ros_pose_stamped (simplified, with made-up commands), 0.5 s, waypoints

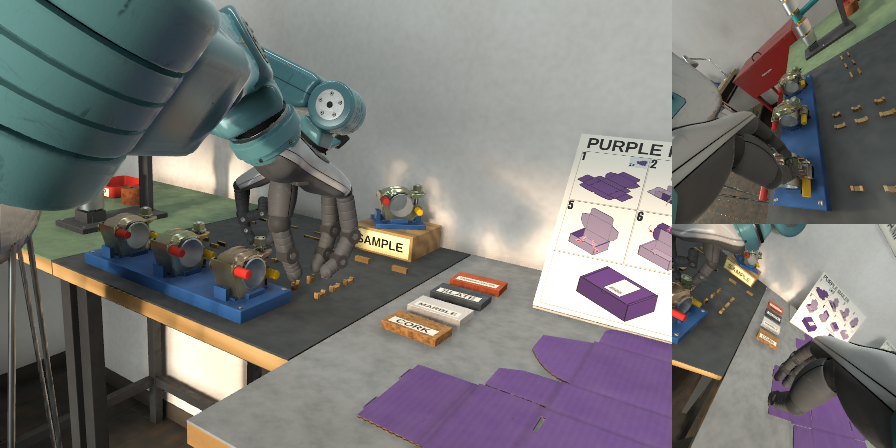R 396 -179 147, 1 0 -100, 98 18 1, 16, tips 15 31 124, 21 62 125, 4 63 125. L 434 93 97, -1 0 -100, 87 -49 0, 4, tips 15 -34 124, 17 -61 125, 7 -45 63. Base. Camera 181 -684 335, 42 87 -25, 90 -42 6
right_pose: {position: {x: 0.3964, y: -0.1794, z: 0.1471}, orientation: {x: 0.640, y: 0.768, z: 0.003, w: 0.001}}
right_gripper: {position: 0.0163}
right_thumb: {thumb_x: 0.0148, thumb_y: 0.0312, thumb_z: 0.1243}
right_index: {index_x: 0.0215, index_y: 0.0623, index_z: 0.1255}
right_middle: {middle_x: 0.0044, middle_y: 0.0629, middle_z: 0.1249}
left_pose: {position: {x: 0.4338, y: 0.0932, z: 0.0974}, orientation: {x: 0.864, y: 0.503, z: -0.004, w: 0.000}}
left_gripper: {position: 0.0036}
left_thumb: {thumb_x: 0.0152, thumb_y: -0.0342, thumb_z: 0.1243}
left_index: {index_x: 0.0165, index_y: -0.0611, index_z: 0.1253}
left_middle: {middle_x: 0.0066, middle_y: -0.0446, middle_z: 0.0631}
base: {forward: 0.0000, left: 0.0000, turn_left: 0.000}

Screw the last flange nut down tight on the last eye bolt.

right_pose: {position: {x: 0.3960, y: -0.1792, z: 0.1471}, orientation: {x: 0.640, y: 0.768, z: 0.003, w: 0.001}}
right_gripper: {position: 0.0166}
right_thumb: {thumb_x: 0.0151, thumb_y: 0.0321, thumb_z: 0.1245}
right_index: {index_x: 0.0214, index_y: 0.0626, index_z: 0.1255}
right_middle: {middle_x: 0.0044, middle_y: 0.0628, middle_z: 0.1250}
left_pose: {position: {x: 0.4348, y: 0.0937, z: 0.1016}, orientation: {x: 0.736, y: 0.677, z: -0.003, w: 0.000}}
left_gripper: {position: 0.0087}
left_thumb: {thumb_x: 0.0151, thumb_y: -0.0311, thumb_z: 0.1244}
left_index: {index_x: 0.0162, index_y: -0.0639, index_z: 0.1255}
left_middle: {middle_x: 0.0066, middle_y: -0.0447, middle_z: 0.0630}
base: {forward: -0.0003, left: -0.0001, turn_left: 0.000}
